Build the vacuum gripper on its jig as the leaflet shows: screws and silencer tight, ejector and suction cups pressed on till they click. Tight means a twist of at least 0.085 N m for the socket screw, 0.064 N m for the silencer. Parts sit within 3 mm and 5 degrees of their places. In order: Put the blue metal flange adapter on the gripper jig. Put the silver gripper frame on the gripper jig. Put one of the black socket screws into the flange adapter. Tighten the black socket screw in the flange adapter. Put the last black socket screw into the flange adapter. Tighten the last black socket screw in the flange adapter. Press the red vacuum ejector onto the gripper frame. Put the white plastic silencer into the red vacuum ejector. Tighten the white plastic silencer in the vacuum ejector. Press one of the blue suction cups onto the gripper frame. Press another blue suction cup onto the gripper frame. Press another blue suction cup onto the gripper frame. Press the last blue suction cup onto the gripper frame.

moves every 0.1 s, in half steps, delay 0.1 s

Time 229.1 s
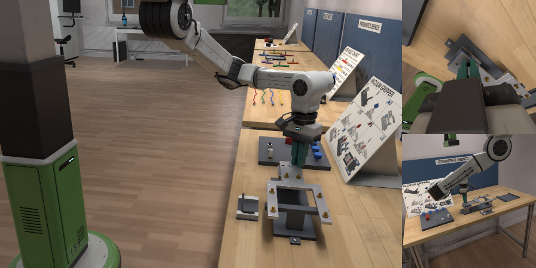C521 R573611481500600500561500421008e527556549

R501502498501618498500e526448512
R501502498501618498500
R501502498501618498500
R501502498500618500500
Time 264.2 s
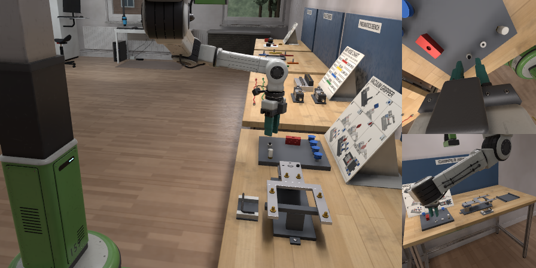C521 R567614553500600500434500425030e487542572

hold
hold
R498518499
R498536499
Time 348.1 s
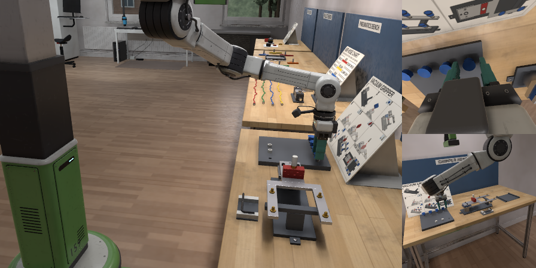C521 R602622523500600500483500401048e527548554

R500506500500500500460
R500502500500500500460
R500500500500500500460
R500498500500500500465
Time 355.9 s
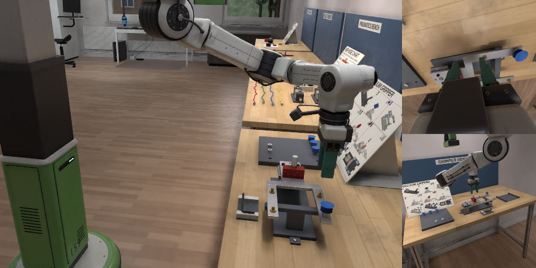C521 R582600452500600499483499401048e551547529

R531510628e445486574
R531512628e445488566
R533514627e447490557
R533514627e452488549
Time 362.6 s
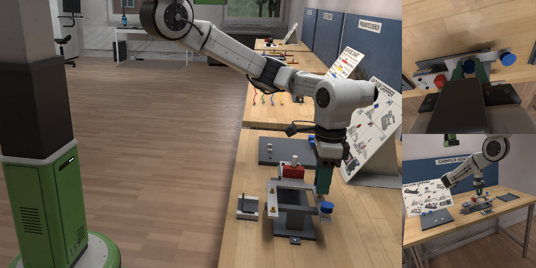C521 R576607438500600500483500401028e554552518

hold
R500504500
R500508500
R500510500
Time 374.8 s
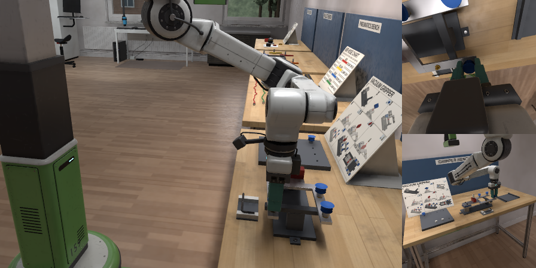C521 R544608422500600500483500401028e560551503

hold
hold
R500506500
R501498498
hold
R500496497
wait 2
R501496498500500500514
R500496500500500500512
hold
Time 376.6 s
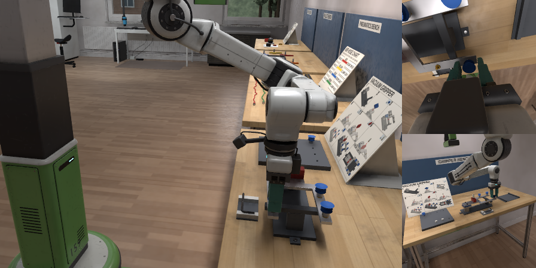C521 R544608422500600500483500401040e560551503

R502468501
R505452510
R510446525500500500508e509468524
R523448552e501464557
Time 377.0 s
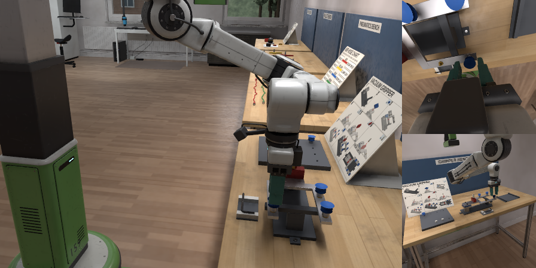C521 R544602423500600500483500401040e561548504

R535458578e487466584
R543470599e470470607
R549480612e455472618
R550488619e443476617
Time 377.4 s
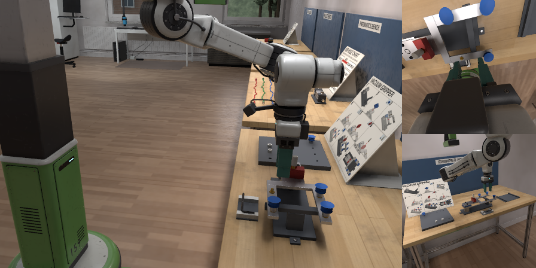C521 R552593438500600500483500401046e559541520

R550494619e436476609
R552500617e431478600
R552504617e429480587
R553508618e428482576
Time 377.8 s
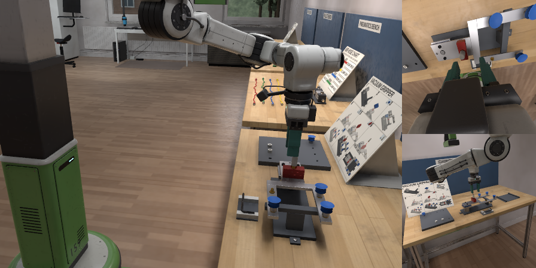C521 R563591463500600500483500401048e545536544

R553510618e432480565
R552512617
R549512617
R550514619
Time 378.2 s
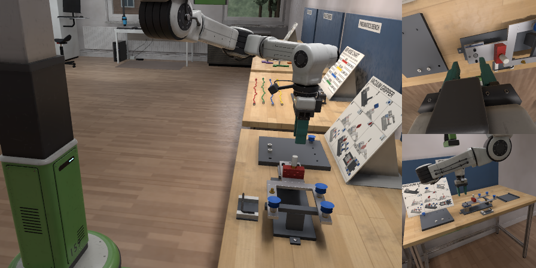C521 R575593489500600500483500401048e531532559

R552518617e458492527
R553520616e470490519
R552520617e478494513
R550522616e485500508
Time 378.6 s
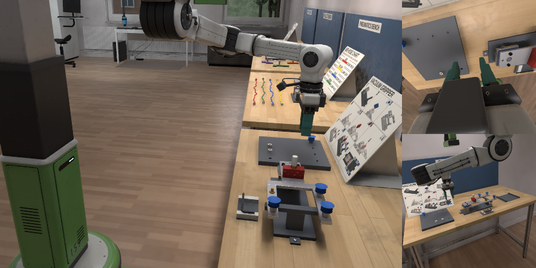C521 R586597514500600500483500401048e522531565

R552526614e496504502
R552528614e507506495
R550530613e514506491
R546532602e523508486
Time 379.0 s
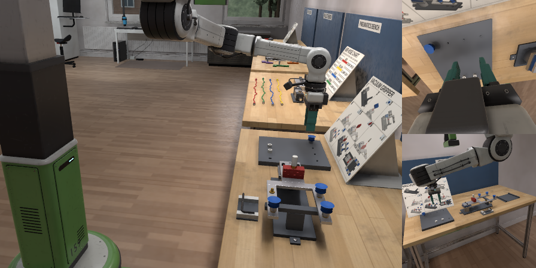C521 R597603539499600500483500401048e520531565

R541532589
R535530573
R528530556
R519528536
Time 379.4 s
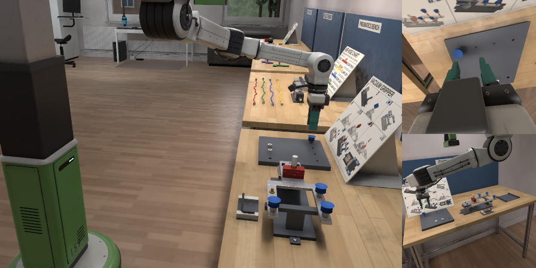C521 R606609559500600499483499401048e526534562

R510522519
R506514505
hold
hold
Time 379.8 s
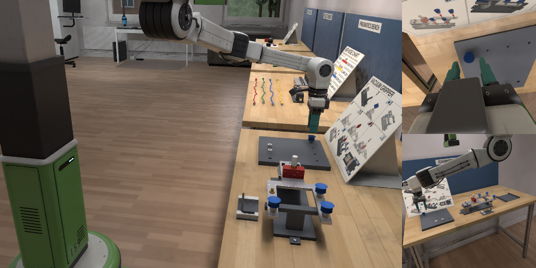C521 R609614565500600500483500401048e529536559

hold
R500516500
R498534499
R500542497
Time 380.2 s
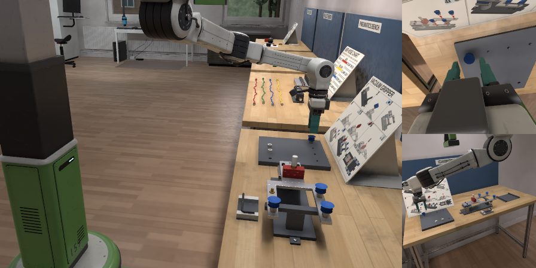C521 R609616565500600500483500401048e529537558

R501536498
R500526500
R499516502500500500460
R500508500500500500460
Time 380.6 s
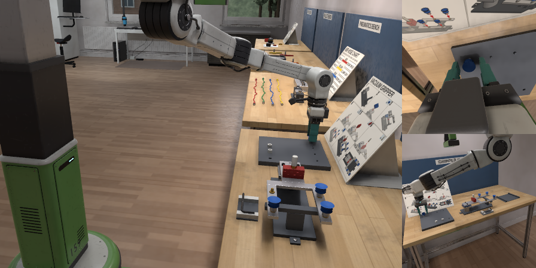C521 R609623565500600500483500401048e531541556

R500502497500500500460
hold
R500498500500500500461
hold
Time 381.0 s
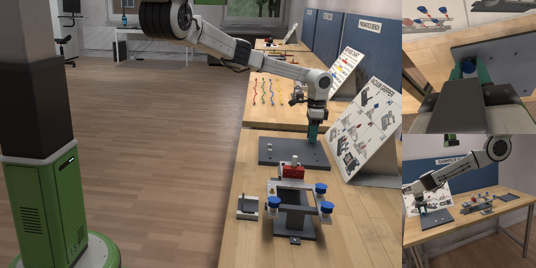C521 R609625564500600500483500401030e531542555

R500498500
hold
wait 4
R500484500
R498468499e494478513
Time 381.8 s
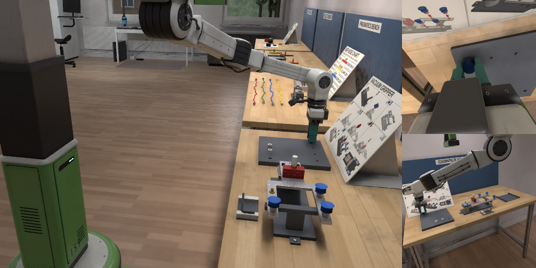C521 R609624565500600500483500401028e531541555

R491456486
R484452470
R472454444
R462456422
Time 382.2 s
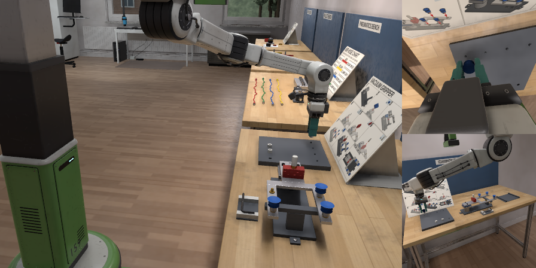C521 R608616561500600500483500401028e527537559

R453458405e465484525
R448458396e474480520
R445458390e478482516
R444460387e489488509
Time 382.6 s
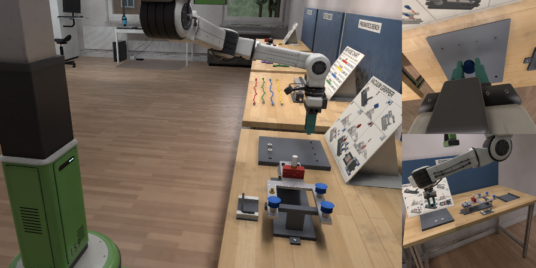C521 R598607542501600501483501401028e520533565

R444462387e500490503
R446464386
R446464386
R446468386
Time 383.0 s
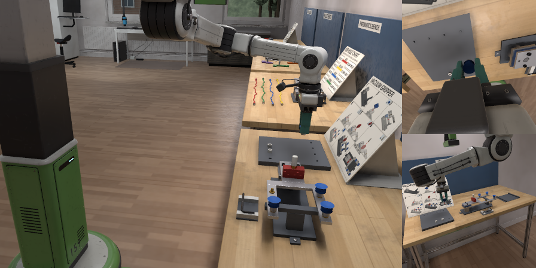C521 R586599519500600500483500401028e519531566

R446470386e538498480
R444474385e548500473
R444478385e557506462
R443480383e565510453
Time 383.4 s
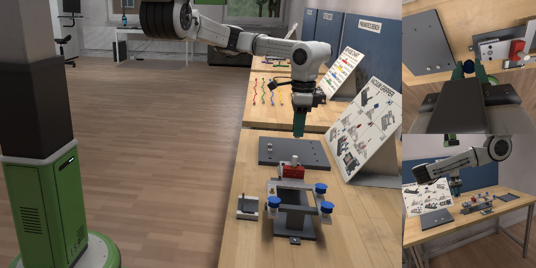C521 R573592495500600500483500401028e526531562

R443484383e571512443
R444490385
R444502385
R443512386
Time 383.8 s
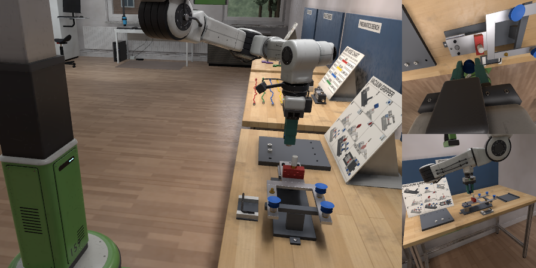C521 R561589470500600500483500401028e541534550

R448526399e558534410
R458538415e543532418
R470550440
R480554462
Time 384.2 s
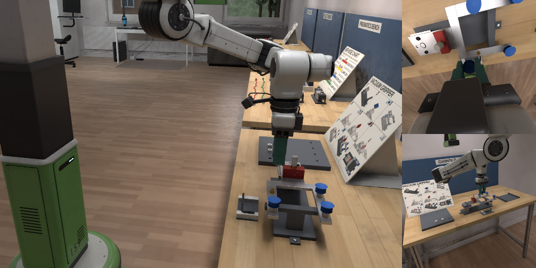C521 R550594448500600500483500401028e553541530

R490544481
R497530495
R500516500
hold
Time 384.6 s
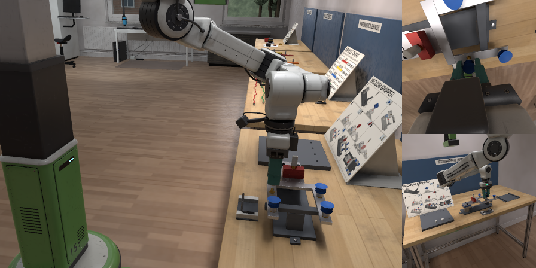C521 R547604443500600500483500401028e553547525

hold
hold
R500500500
R499504502
R499506502
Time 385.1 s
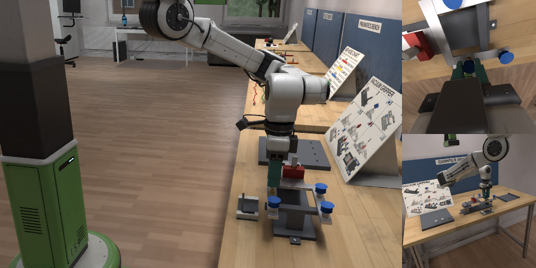C521 R547605443500600500483500401028e553548525

R500508500
R498508499
R498506499
R500504500
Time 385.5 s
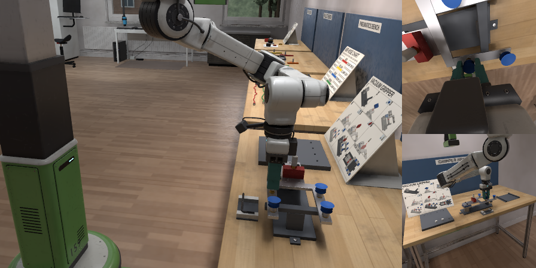C521 R547607443500600500483500401028e553549525

hold
hold
hold
R500504500
R500508500
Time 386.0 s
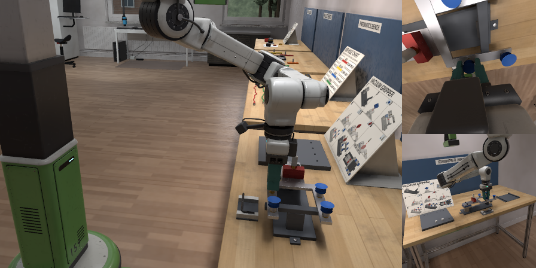C521 R547607443500600500483500401028e552549525

R500510500
R500510500
R500512500
R500512500
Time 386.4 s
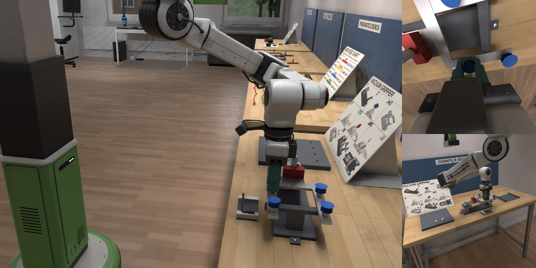C521 R547608443500600500483500401028e552549526

R500514500
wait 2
R498504499
R498498499
R498496499
hold
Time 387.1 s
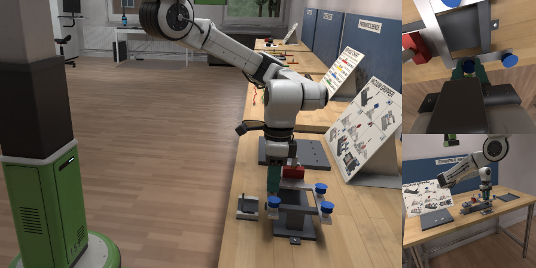C521 R547608443500600500483500401028e552550526

hold
R500496500500500500514
R500496500500500500512
hold
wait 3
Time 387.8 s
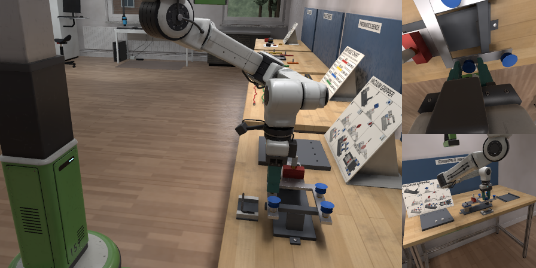C521 R547608443500600500483500401040e552549526

hold
hold
R500486500
R500470500e511482496
R501454498e517472496
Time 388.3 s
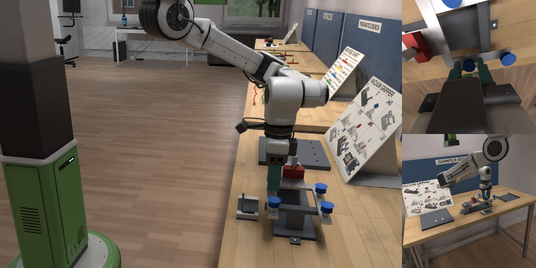C521 R547606443500600500483500401040e552549526

R505440497500500500540
R510424498500500500540
R513416498500500500540e522452493
R515422498500500500540e528430495
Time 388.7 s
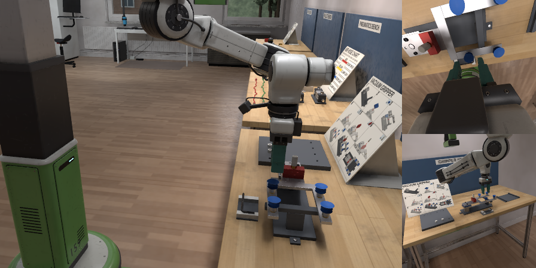C521 R549592443500600500483500401046e556542525

R515438498500500500540e524432497
R513466498502500501535e514462496
R508490499e504488498
R503502500500500500500
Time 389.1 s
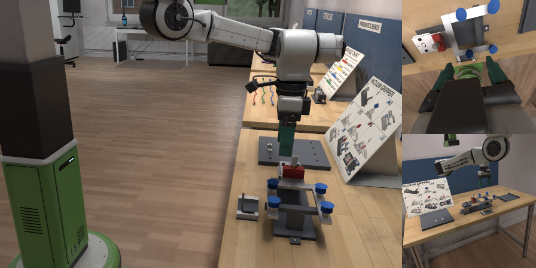C521 R552581442500600500483500401081e561530524

R500502500
R500500500
hold
hold
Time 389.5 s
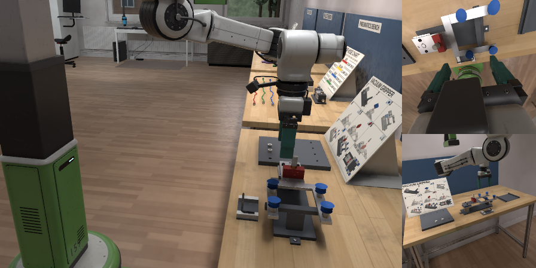C521 R552581442500600500483500401094e561530524

hold
hold
hold
hold
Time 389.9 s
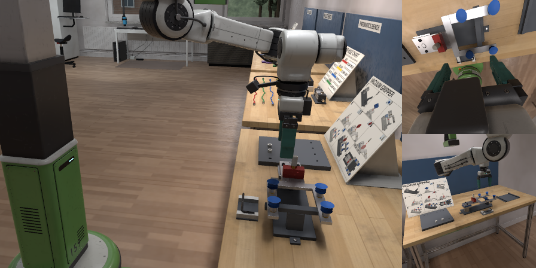C521 R552581442500600500483500401094e561530524

hold
hold
hold
hold
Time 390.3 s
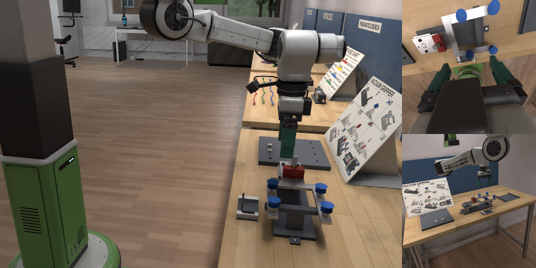C521 R552581442500600500483500401094e561530524

done
